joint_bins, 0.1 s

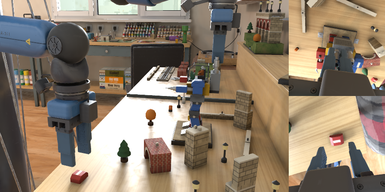R joints 13 -20 106 0 -86 -3, 296 -267 860, -1 0 -100, -17 -99 0, 46. L joints -22 32 72 0 -104 22, 577 14 1022, -1 0 -100, -1 -100 0, 11. Torso joints 832. Base. Camera 540 -748 1138, -20 94 -29, 98 20 0

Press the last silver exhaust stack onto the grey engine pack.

128 128 128 128 128 128 125 128 128 127 128 129 128 0 128 128 128 128
